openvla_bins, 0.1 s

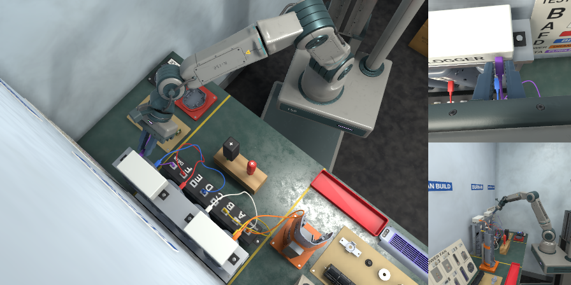R -191 18 1043, -39 73 56, -75 -60 26, 14. Camera 1351, -5 -34 -94

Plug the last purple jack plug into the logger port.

128 128 128 128 128 128 61
